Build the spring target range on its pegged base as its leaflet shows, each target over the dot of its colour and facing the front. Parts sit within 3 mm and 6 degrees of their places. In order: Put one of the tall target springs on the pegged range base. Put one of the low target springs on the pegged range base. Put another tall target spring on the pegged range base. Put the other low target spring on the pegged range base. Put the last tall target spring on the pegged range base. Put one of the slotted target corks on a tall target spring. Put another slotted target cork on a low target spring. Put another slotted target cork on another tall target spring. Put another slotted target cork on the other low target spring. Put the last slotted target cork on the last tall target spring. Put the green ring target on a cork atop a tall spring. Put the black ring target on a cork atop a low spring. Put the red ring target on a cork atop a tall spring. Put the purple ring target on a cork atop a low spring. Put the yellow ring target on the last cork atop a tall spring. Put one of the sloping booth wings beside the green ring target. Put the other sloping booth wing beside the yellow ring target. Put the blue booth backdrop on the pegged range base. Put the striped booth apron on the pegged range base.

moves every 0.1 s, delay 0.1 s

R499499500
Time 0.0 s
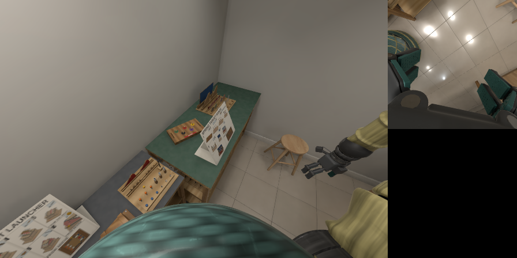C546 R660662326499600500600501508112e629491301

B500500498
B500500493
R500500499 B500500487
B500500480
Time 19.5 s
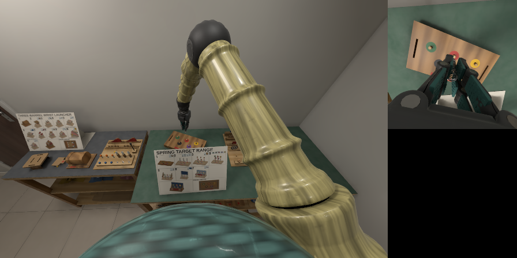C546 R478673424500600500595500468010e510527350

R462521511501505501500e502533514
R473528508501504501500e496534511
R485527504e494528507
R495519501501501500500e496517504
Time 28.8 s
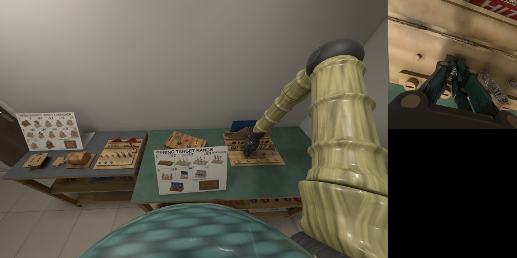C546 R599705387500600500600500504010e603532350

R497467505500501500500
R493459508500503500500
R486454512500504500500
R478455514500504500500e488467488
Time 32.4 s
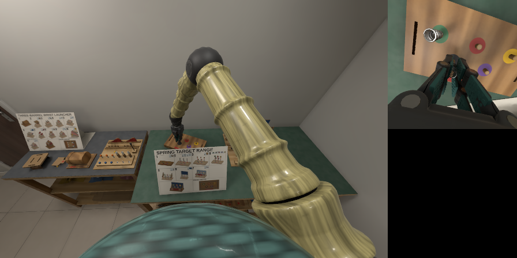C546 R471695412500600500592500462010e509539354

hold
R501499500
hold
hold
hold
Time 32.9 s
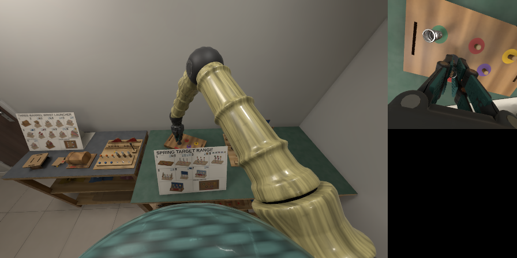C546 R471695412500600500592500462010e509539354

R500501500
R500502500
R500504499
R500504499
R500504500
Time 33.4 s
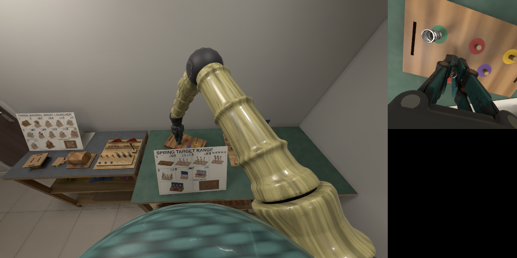C546 R471696412500600500592500462010e509540354

R500504500
R500505500
R500505500
R500505500
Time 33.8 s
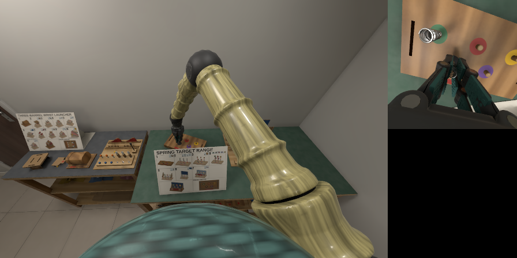C546 R471698412500600500592500462010e509542355

R500505500
R500504500
R500504500
R500503500
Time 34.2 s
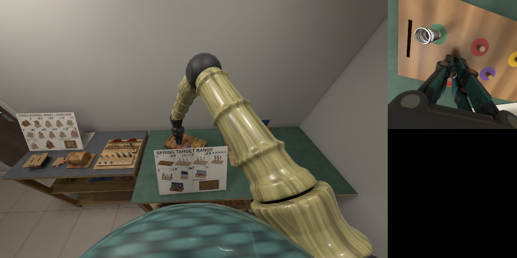C546 R471700412500600500592500462010e509544355

hold
hold
R500500500500500500524
hold
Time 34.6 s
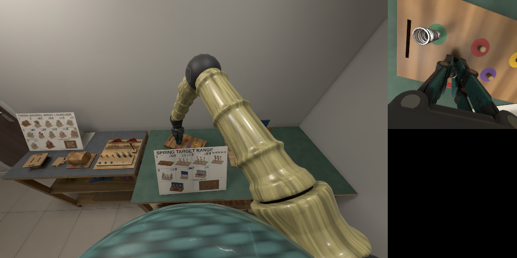C546 R471701412500600500592500462011e508544355

hold
hold
hold
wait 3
R500491499
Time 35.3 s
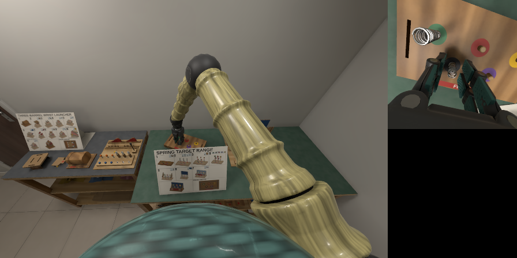C546 R471701412500600500592500462034e508544355

R500480499
R501469500500499500500
R505462499500498500500
R514457499500497500500
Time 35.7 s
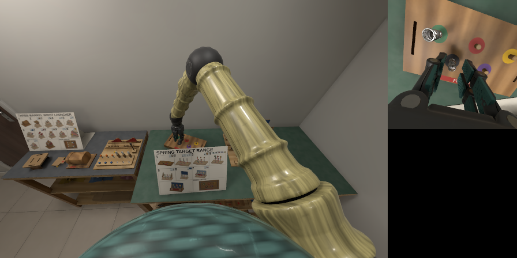C546 R471691412500600500593500463034e510534352

R525458497499497500500
R536465495499496500500
R545474494499496499503e536471497
R549483494499496499500
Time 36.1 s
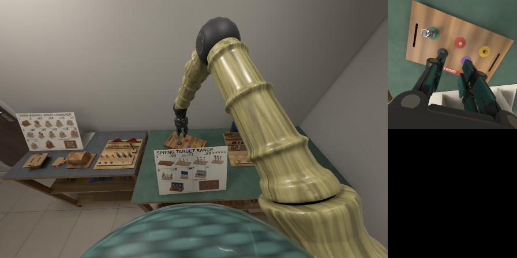C546 R484674411500600500595500468035e523518350

R551490494500496500500
R553494494500497500500
R553497494499497500500
R553498494499496500500
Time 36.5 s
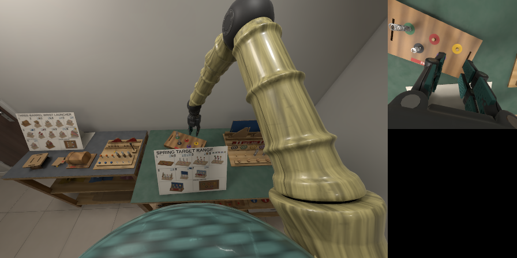C546 R506670408500600500596500473037e539511349

R553499494500496499500
R552499493500496499500
R552498493500497500500e541494498
R553498493500497500500e543495497
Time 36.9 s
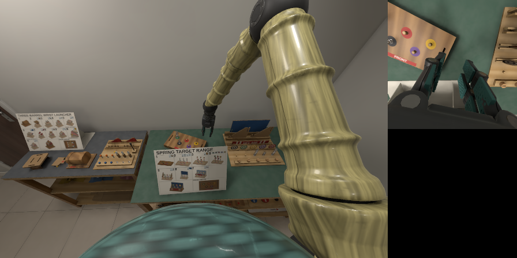C546 R530669405500600500598500479037e557508348

R554499493500496499500e541496495
R552499494500496499500e539497494
R552498494499496500500e539498493
R551498494500496500500e539498491
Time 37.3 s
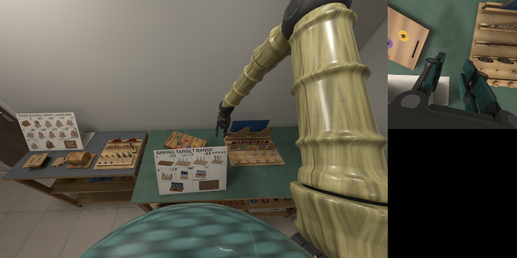C546 R553669402500600500599500485037e575506346

R552499493500497499500e540499490
R552499493500497499500e539500489
R552499493500496500500
R552499493500496500500
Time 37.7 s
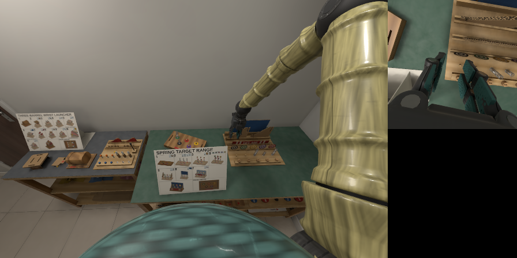C546 R576668400500600500600500490037e594506340

R552501492500496499500
R551506491500497499500
R549511490500496499500
R546519487500494499500
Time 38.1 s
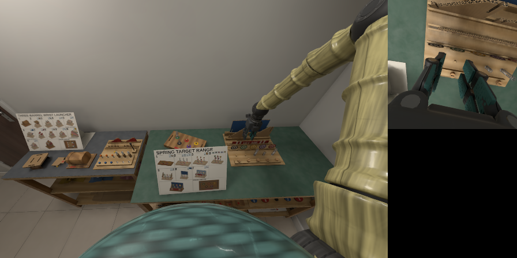C546 R599670396500600501600500496037e610509335

R541527486500493500500
R529533485500496500500e524525501
R518535485e512524507
R508528489500500499500e503518509
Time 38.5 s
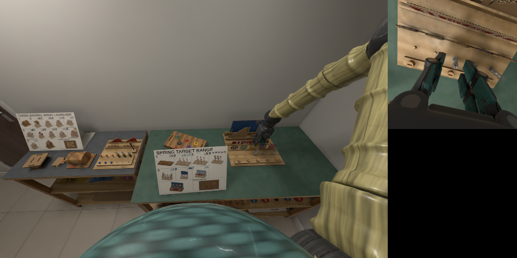C546 R614682390499600500600501504037e620520335

R502518493
R500507497
R500501499
hold
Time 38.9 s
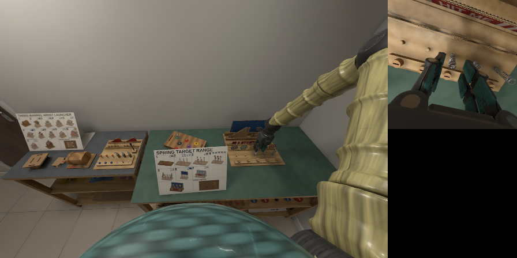C546 R617689388500600500600500504037e621523336

hold
hold
hold
R499499499
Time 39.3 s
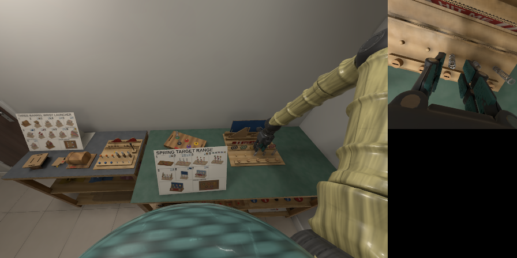C546 R617689388500600500600500504037e621523337

R498499499
hold
R499500500
hold
hold
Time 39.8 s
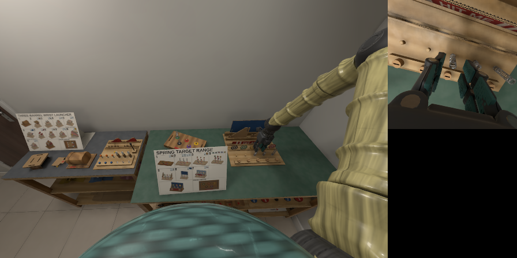C546 R616690388500600500600500504037e621523337

R500506500
R500514500
R500520500
R499520501
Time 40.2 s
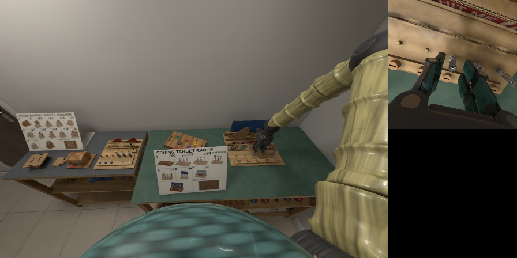C546 R616695388500600500600500503037e620527339

R499515500
R499509500
hold
hold
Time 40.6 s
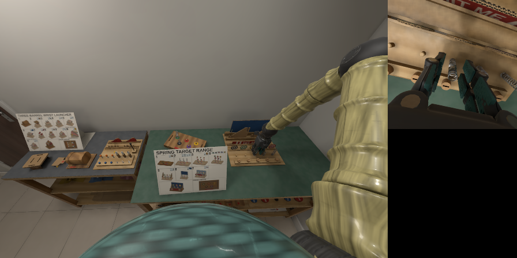C546 R616700388500600500600500504037e620531341

R500499499500500500463
hold
hold
hold
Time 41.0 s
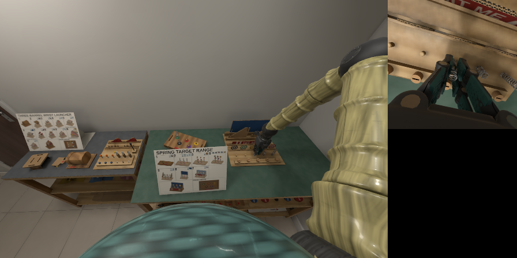C546 R616700388500600500600500504011e620531341

R499500500
hold
hold
R500490500
R499478500
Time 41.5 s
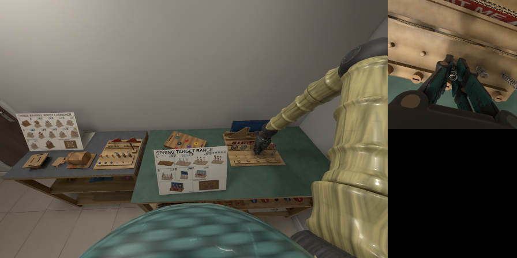C546 R616698388500600500600500503010e620530340

R494465501500501500500
R488456502500503500500
R477455505500504500500
R466461508499504500500e478469494
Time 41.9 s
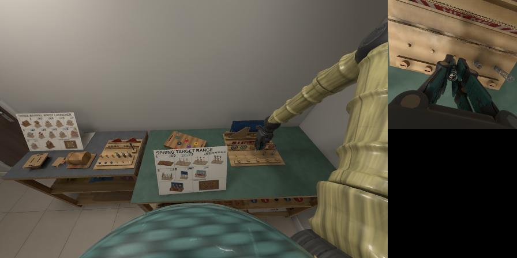C546 R611681389500600501600500500010e616516336

R456470511499504500500e470476502
R451478512499504500500e465482507
R448486513500504500500e461489512
R446492513500505500500e461494513
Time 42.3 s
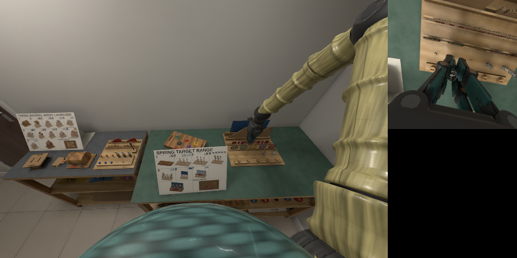C546 R591671394500600500600500494010e601507338

R445496513500505500500e460497514
R446497513500504500500e460499513
R446497513500504501500e461500511
R446497513500504501500e461501510
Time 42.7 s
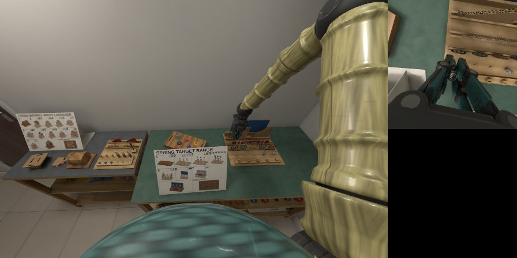C546 R567669400500600500599499487010e582506344

R446497513500504500500e461501509
R446497513500504500500e461502508
R446497514501504501500
R446497513501504501500
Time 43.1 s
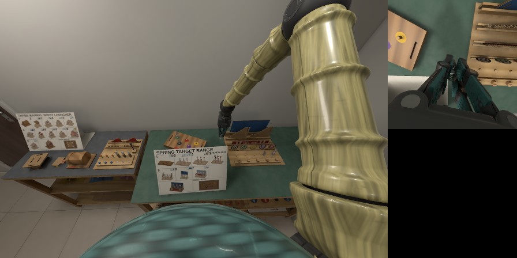C546 R543668406500600500598499480010e564507348

R446497513500504500500
R446497512500504500500
R446498513500504501500
R446499513500504501500
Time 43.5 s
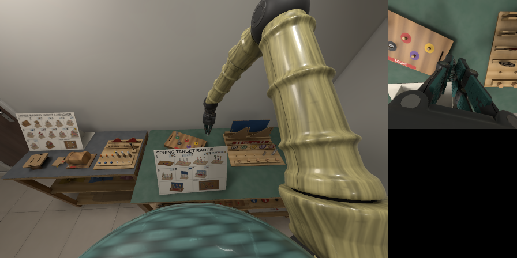C546 R520667411500600499597499474010e547510350

R447502513500505500500e465514504
R447506513501504500500
R449515512501504501500
R454524510500504501500
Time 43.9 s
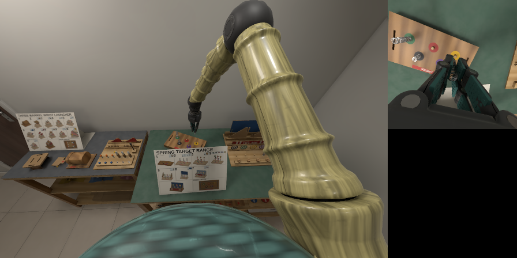C546 R496671417501600499595499467010e531518352

R466534508501505500500
R478539506501505500500
R489532503
R497521501
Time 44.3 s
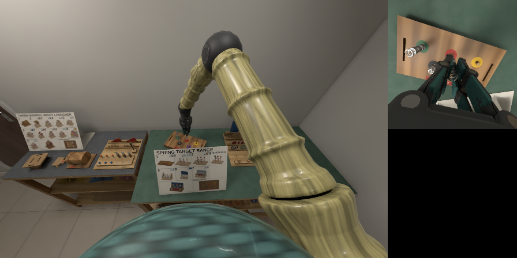C546 R485686419501600499592499462010e520533355

R500510500
hold
hold
hold
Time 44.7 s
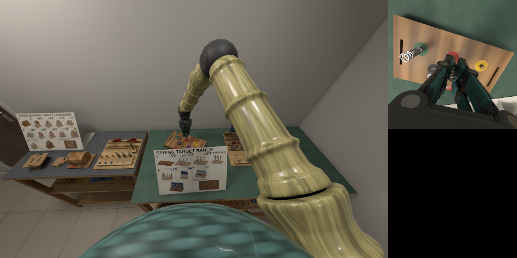C546 R485688420500600500592500462010e520535356

hold
R501500500
R501500500
hold
hold
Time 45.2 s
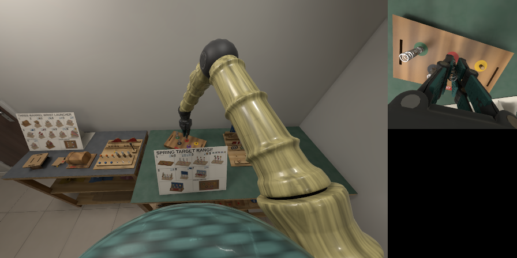C546 R485688420500600500592500462010e520535356

hold
R500502500
R500503500
R500504500
R500504500
R500505499
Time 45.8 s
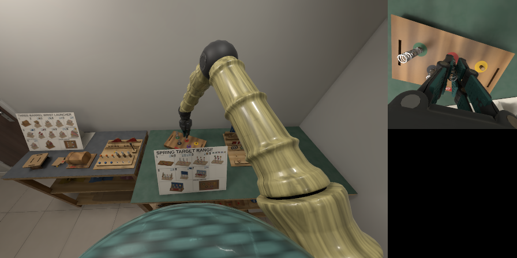C546 R485690420500600500592499462010e520536356

R500505499
R500505500
R500505500
R500505500
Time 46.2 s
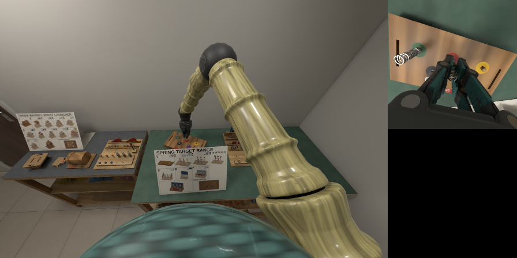C546 R485692420500600499592500462010e520538357

R500505499
R500504500
R500503500
hold
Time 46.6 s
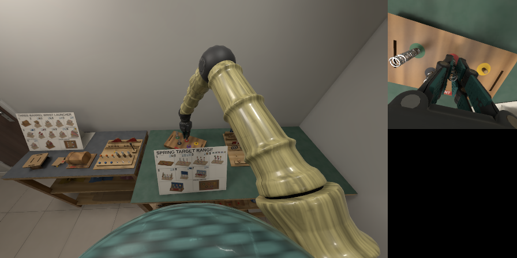C546 R485694420500600500592500462010e519540357

hold
R500500500500500500524
hold
hold
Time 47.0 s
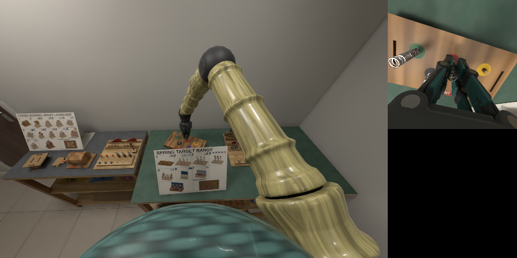C546 R485694420500600500592500462022e519540357

hold
hold
hold
R500491500
R500480501
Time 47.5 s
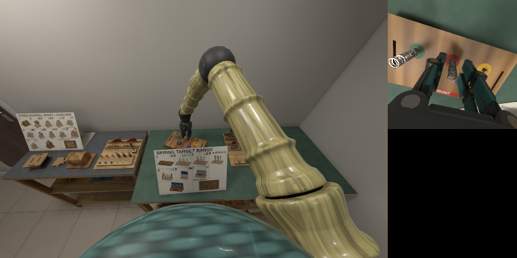C546 R485694420500600500592500462034e519538357

R501471505e509481496
R506468509500499500500
R523472514500497500500
R540480513499496500500
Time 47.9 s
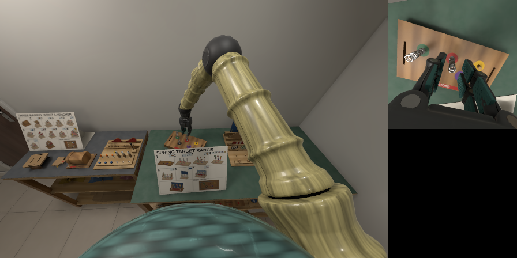C546 R488681423500600500593500463034e525530356

R550488505499496500500
R554494497500496500503
R555498492500496500500
R554500490500496500500
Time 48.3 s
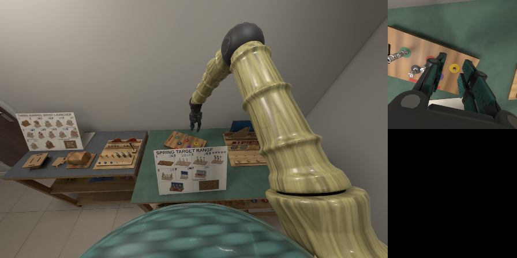C546 R510676424500600500595500469037e542524356

R554502489500496500500e539491499
R554502489500496499500e540492498
R554502488500496499500e539494497
R553501488500496500500e538494496
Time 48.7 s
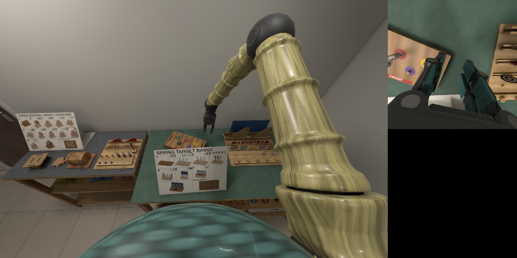C546 R533677420500600500597500475037e559520355

R553501488499497500500e539495495
R554501489500496500500e539497494
R554502488500496499500e539498493
R554502488500496499500e540499492
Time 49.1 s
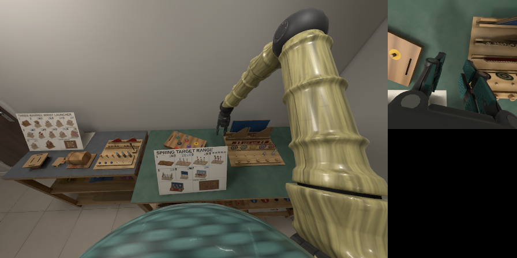C546 R557678415500600500598501481037e577518352

R554502488500496500500
R554502488499496500500
R553501489500496499500
R554502489500496499500
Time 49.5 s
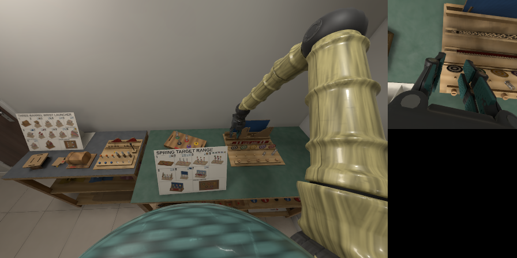C546 R581679410500600500599500487037e595519347

R553502488500496500500
R553502487500496500500
R553503487500496500500
R551506486500497499500e539509482
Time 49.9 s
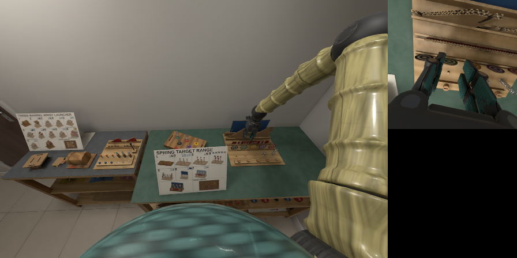C546 R605680404499600500600501494037e613521340

R546510485500497499500e535511484
R542513484500496500500e529512487
R535516483500495500500e524513490
R527520482500495499500e521515492
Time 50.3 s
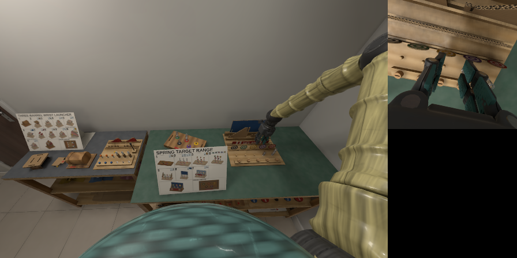C546 R625685398499600500600501499037e627526333

R521523482500496499500e515515496
R514525483e509515500
R508521486
R503514490
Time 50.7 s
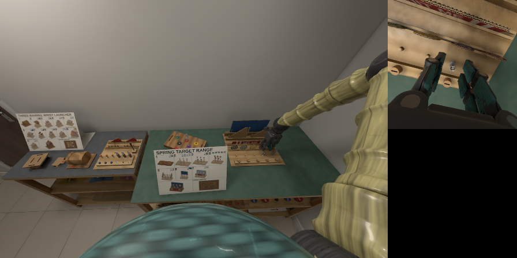C546 R633696390500600500600500504037e633533333

R501506495
hold
hold
hold
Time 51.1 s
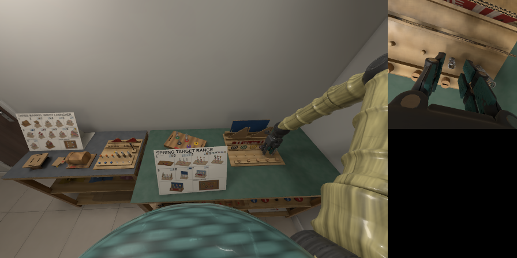C546 R634698389500600500600500504037e633534333

hold
R499499500
R498499500
hold
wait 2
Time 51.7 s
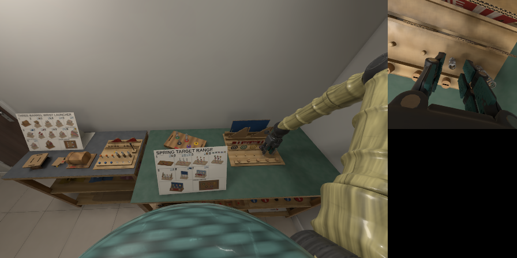C546 R634698389500600500600500504037e633534333

R499505500
R499510500
R499514500
R500515500
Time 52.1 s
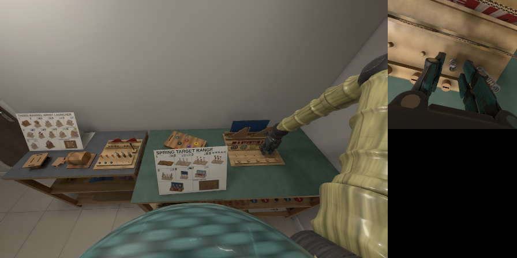C546 R634702389500600500600500504037e632537335

R500512499
R499507499
hold
R499500500
